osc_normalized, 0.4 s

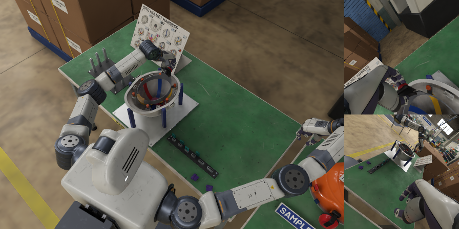R 599 -499 1093, 0 0 -100, 17 99 0, 11, tips 15 28 125, 16 65 125, 6 44 74, -10 41 66, -22 39 59. L 743 215 1018, 0 0 -100, -96 29 0, 24, tips 15 -26 124, 23 -65 125, 6 -65 125, -11 -43 56, -22 -42 51. Base. Camera -155 -296 2113, 49 27 -83, 48 -88 0

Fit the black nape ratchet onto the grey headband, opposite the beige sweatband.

[0.000, 0.000, 0.000, 0.000, 0.000, 0.000, 0.76, 0.000, 0.000, 0.000, 0.000, 0.000, 0.000, 0.000, 0.000, 0.000, 0.000, 0.000, 0.000, 0.000, 0.000, 0.000, 0.003, -0.015, -0.038, 0.023, -0.014, -0.031, 0.80, 0.000, 0.000, 0.000, 0.000, 0.000, 0.000, 0.000, 0.000, 0.000, 0.000, 0.000, 0.000, 0.000, 0.000, 0.000, 0.000, 0.000, 0.000]
